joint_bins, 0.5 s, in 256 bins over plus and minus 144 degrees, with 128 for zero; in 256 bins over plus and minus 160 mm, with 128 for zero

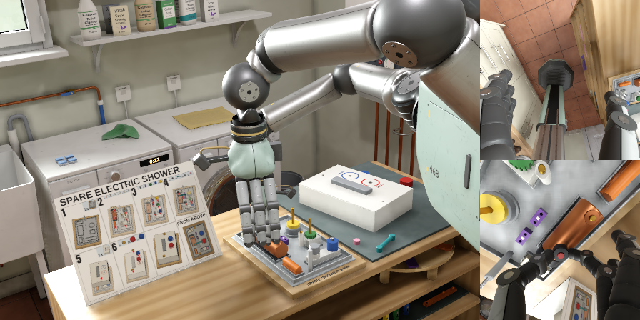R joints 53 87 -77 92 -66 0 26, 374 -578 94, 0 4 -100, 37 93 3, 16, tips 0 -16 143, 23 78 145, 0 17 145, -23 79 144. L joints 138 3 -116 94 -63 46 -89, 483 -27 439, 0 0 -100, 0 -100 0, 126, tips 0 76 145, 23 -74 147, 0 -74 147, -23 -74 147. Torso joints 909. Base. Camera 603 825 903, -11 -92 -38, -99 15 -6

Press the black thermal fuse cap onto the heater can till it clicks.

127 127 128 126 129 128 127 2 128 128 128 128 128 128 128 128 128 128 128 128 128 127 128 127 128 128 128 255 128 128 128 128 128 128 128 128 128 128 128 128 127 128 128 128
